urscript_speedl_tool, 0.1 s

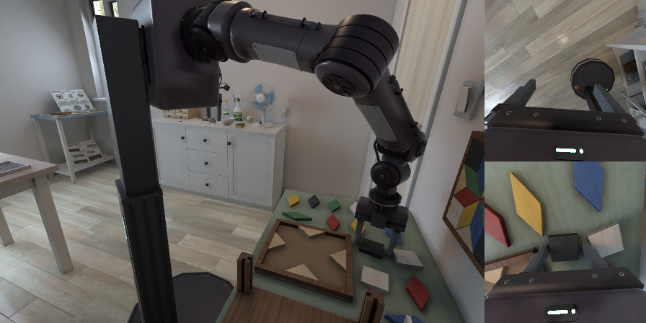R 357 422 520, 0 100 0, 82 -1 -57, 67. L -147 198 1221, 0 100 0, 54 0 -84, 110. Base. Camera 442, 0 34 94, 100 -1 0

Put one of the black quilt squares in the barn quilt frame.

speedl(in_tool([-0.009, -0.001, 0.000, 0.00, 0.00, 0.00]), a=5) # right
rq_move(142) # right
speedl(in_tool([-0.003, -0.002, -0.001, 0.00, 0.00, 0.00]), a=5) # left
rq_move(0) # left
set_base([0.000, 0.000, 0.00])
